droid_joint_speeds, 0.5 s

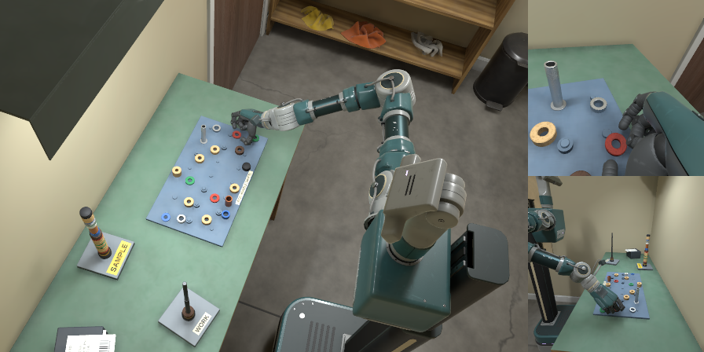R joints 20 89 -50 100 33 -28 107, 505 -475 23, 34 29 -89, 69 -73 3, 25, tips 17 19 107, 17 74 108, 6 43 74, -10 40 66, -21 39 59. Torso joints 645. Camera 335 460 1332, 3 -52 -85, -97 -22 10

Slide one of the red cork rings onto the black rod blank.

[0.02, -0.03, 0.00, -0.05, 0.11, 0.02, -0.18, 0.74, 0.000, 0.000, 0.000, 0.000, 0.000, 0.000, 0.000, 0.000, 0.000, 0.000, 0.000, 0.000, 0.000, 0.000, 0.000, 0.000]
